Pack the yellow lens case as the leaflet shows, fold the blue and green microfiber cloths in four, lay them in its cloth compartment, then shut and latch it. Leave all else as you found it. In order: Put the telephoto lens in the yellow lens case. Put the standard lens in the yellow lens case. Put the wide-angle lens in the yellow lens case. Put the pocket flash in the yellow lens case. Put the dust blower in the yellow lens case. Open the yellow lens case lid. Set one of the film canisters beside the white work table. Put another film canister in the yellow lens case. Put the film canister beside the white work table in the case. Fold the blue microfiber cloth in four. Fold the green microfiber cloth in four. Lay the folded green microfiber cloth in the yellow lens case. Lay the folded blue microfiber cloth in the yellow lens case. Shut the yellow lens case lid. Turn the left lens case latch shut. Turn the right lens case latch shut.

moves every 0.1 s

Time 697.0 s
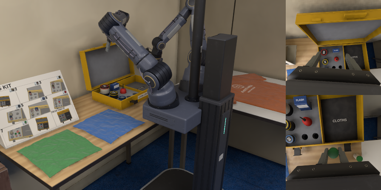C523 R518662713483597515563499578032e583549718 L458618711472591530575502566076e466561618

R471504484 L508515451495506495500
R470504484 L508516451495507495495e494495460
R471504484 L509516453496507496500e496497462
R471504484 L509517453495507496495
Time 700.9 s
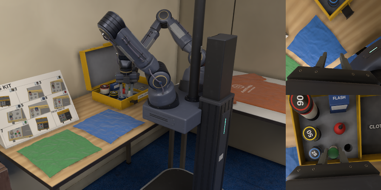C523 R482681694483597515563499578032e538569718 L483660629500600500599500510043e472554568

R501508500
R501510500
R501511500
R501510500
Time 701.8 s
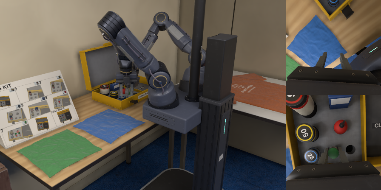C523 R482687694483597515563499578032e535573718 L483660629500600500599500510043e472554568

R501500500
hold
hold
hold
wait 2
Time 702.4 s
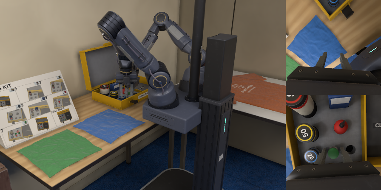C523 R482688694483598514563500578046e535573718 L483660629500600500599500510043e472554568

hold
R502490499
R503480499
R503470498
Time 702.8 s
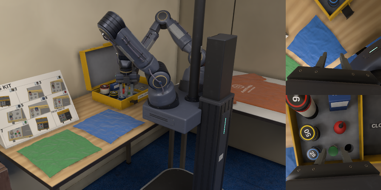C523 R483682693483597514563500578046e537570718 L483660629500600500599500510043e472554568

R505465499500499500500
R512469503501495500500
R519476507501491499500
R525487510500486498500e529492514
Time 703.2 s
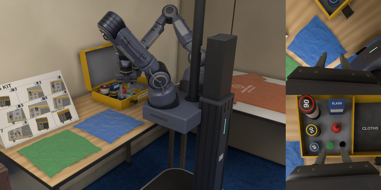C523 R488670695482598513555499583046e547562718 L483660629500600500599500510043e472554568

R529495513500483498503
R530499514500482498500
R531500514500482498500
R531500514500482498500
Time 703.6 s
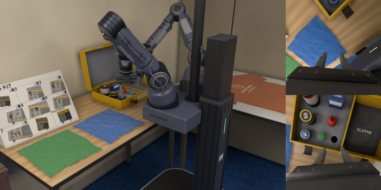C523 R501670701482598508532498595049e560560724 L483660629500600500599500510043e472554568

R532500514500482498500
R532500514500482498500
R532500514500482498500
R532500515500482498500
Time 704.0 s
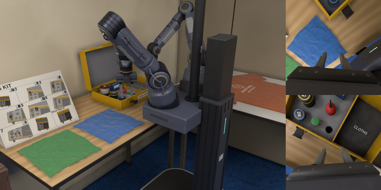C523 R514670707483599504506497600049e573558727 L483660629500600500599500510043e472554568

R532500514500482498503e533499505
R531500514500482498500e532500504
R531500514501482498500e531499501
R531500514501482498500
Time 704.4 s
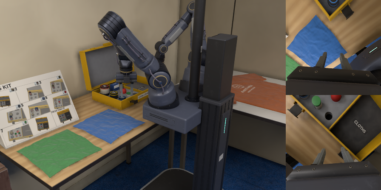C523 R527670713485599500480497598052e587557728 L483660629500600500599500510043e472554568

R532500514500482498500
R532500514500482498500
R532500514500482498500
R532500514500482498503
